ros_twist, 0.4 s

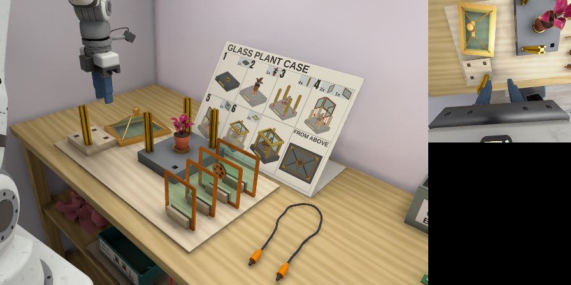R 519 277 192, 0 0 -100, -19 -98 0, 34. Camera -45 -438 563, 73 47 -50, 56 -83 4

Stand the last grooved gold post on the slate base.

twist: {linear: {x: -0.052, y: 0.127, z: -0.020}, angular: {x: 0.02, y: 0.00, z: -0.05}}
gripper: {position: 0.034}
